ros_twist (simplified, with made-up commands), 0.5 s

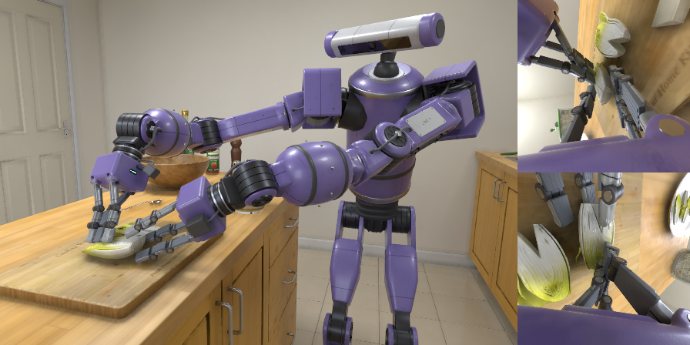R 689 -528 59, 57 2 -82, 78 -33 53, 0. L 680 -437 63, 18 -87 -46, -43 35 -83, 33. Camera 1274 -18 316, -94 -29 -18, -30 95 1

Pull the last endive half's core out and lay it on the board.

right_twist: {linear: {x: 0.000, y: 0.000, z: 0.000}, angular: {x: 0.00, y: 0.00, z: 0.00}}
right_gripper: {position: 0.000}
left_twist: {linear: {x: 0.000, y: 0.000, z: 0.000}, angular: {x: 0.01, y: 0.00, z: 0.00}}
left_gripper: {position: 0.013}
